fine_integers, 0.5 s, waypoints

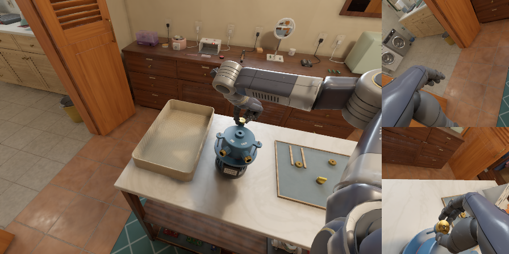R 534 -291 206, 0 0 -100, 25 -97 0, 20, tips 15 29 124, 24 64 125, 6 63 126, -10 43 56, -22 42 51. L 378 442 307, 0 0 -100, -94 -35 -1, 96, tips 15 12 123, 21 -106 124, 4 -106 125, -13 -107 122, -28 -104 102. Base. Head -12 45. Camera 96 1 645, 70 -15 -70, -21 -98 1
53352,-29084,20588,-31154,-3987,-59,1964,1470,2881,12440,2395,6390,12504,551,6302,12552,-1022,4258,5609,-2185,4184,5087,37783,44210,30749,-25739,17918,-34,9600,1503,1203,12307,2109,-10569,12422,399,-10622,12529,-1252,-10690,12154,-2811,-10438,10221,0,0,0,-2075,7867

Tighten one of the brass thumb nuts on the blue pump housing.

53315,-29158,20581,-31339,-2664,77,2982,1518,2353,12470,2387,6826,12507,552,6868,12560,-1022,4153,5664,-2183,4078,5088,37776,44138,30751,-25746,17922,-23,9600,1503,1203,12307,2109,-10569,12422,399,-10622,12529,-1252,-10690,12154,-2811,-10438,10221,8,7,-1,-2077,7867
